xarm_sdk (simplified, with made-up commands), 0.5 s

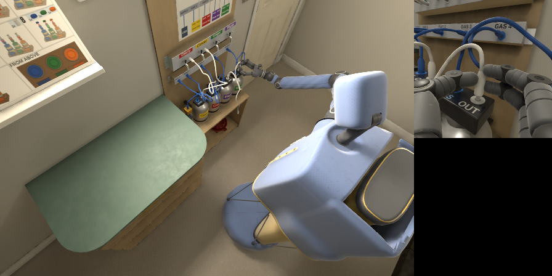R 877 -539 809, 82 56 16, 55 -83 8, 6, tips 0 -19 159, 15 9 161, -15 12 162. Base. Camera 135 553 1950, 33 -35 -88, -67 -74 5
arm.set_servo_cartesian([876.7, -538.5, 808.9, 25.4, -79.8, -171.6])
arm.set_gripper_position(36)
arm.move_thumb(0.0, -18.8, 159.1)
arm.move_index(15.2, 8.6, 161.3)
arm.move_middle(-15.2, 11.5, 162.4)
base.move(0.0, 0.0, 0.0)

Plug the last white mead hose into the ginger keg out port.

arm.set_servo_cartesian([876.7, -538.0, 804.8, 25.5, -79.7, -171.6])
arm.set_gripper_position(0)
arm.move_thumb(0.0, -8.4, 153.9)
arm.move_index(15.2, -0.1, 156.2)
arm.move_middle(-15.2, 0.5, 156.1)
base.move(0.0, -0.1, 0.0)
